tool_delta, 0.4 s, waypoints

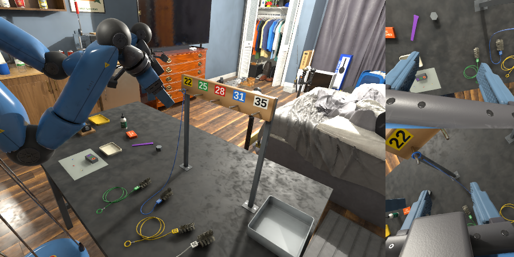R -81 220 623, 43 77 47, 44 28 -86, 66. L -175 286 830, 4 100 -2, 42 -3 -91, 94. Camera 617, 1 47 88, 100 -3 0

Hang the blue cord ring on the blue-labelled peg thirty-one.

R527463489503511448500 L500500500
